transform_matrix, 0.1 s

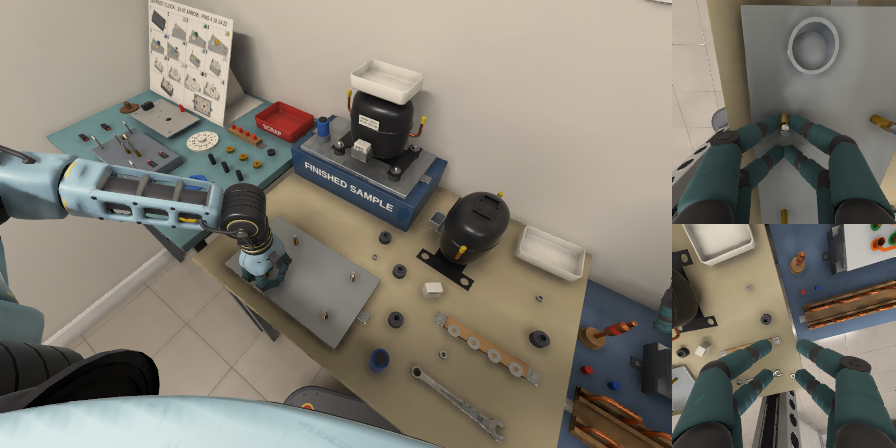R 315 -389 1035, 0 1 -100, -62 -79 -1, 24, tips 19 -20 131, 19 20 131, -19 20 131, -19 -20 131. L 349 214 832, 0 0 -100, 92 -39 0, 7, tips 19 12 131, 19 -11 131, -19 -6 131, -19 7 131. Base. Camera 124 16 1379, 58 13 -80, 22 -97 0
right matrix: 0.788 -0.616 0.001 0.315 -0.616 -0.788 0.006 -0.389 -0.003 -0.006 -1.000 1.035; gripper: 0.024; thumb: 0.019 -0.020 0.131; index: 0.019 0.020 0.131; middle: -0.019 0.020 0.131; ring: -0.019 -0.020 0.131
left matrix: 0.388 0.922 -0.004 0.349 0.922 -0.388 0.001 0.214 -0.001 -0.004 -1.000 0.832; gripper: 0.007; thumb: 0.019 0.012 0.131; index: 0.019 -0.011 0.131; middle: -0.019 -0.006 0.131; ring: -0.019 0.007 0.131
base: 0.000 0.000 0.000

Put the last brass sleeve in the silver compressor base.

right index: 0.019 0.021 0.131
left matrix: 0.387 0.922 -0.004 0.349 0.922 -0.387 0.000 0.215 -0.002 -0.004 -1.000 0.832; gripper: 0.013; thumb: 0.019 0.016 0.131; index: 0.019 -0.015 0.131; middle: -0.019 -0.010 0.131; ring: -0.019 0.011 0.131
